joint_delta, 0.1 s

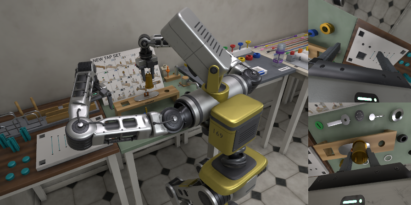R joints 114 0 -101 59 -64 93 -116, 493 31 975, 0 0 -100, -11 -99 0, 42. L joints 136 76 -114 107 107 -107 32, 361 380 981, 0 0 -100, 0 100 0, 110. Torso joints 287. Base. Camera -442 565 1535, 71 -42 -56, -56 -83 -8

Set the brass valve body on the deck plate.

R497459518489497503440494 L500501500501500500500500 B500500500
